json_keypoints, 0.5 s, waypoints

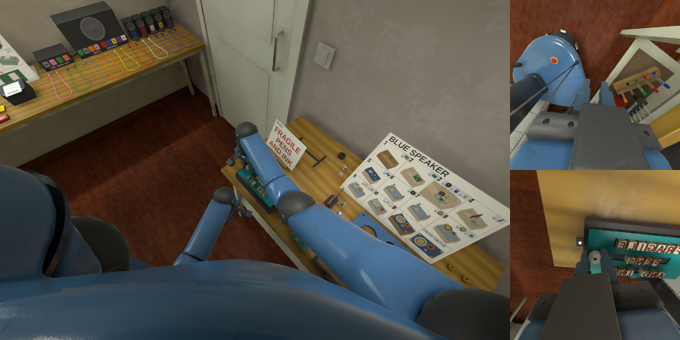R 548 121 831, 0 0 -100, -39 -92 0, 22. L 356 167 697, 0 0 -100, 93 -36 0, 20. Base. Camera 96 12 1585, 50 9 -86, 17 -98 0
{"right": {"points": [548.3, 120.7, 950.7, 556.5, 140.1, 830.7, 539.9, 101.3, 830.7]}, "left": {"points": [355.0, 166.5, 817.1, 374.3, 159.6, 697.2, 336.8, 173.9, 697.1]}, "base": [0.0, 0.0, 0.000]}

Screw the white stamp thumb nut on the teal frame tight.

{"right": {"points": [548.8, 120.6, 949.3, 568.2, 120.4, 829.3, 529.3, 120.9, 829.3]}, "left": {"points": [355.6, 166.6, 816.2, 374.8, 159.7, 696.3, 337.3, 174.0, 696.2]}, "base": [0.1, 0.5, 0.000]}
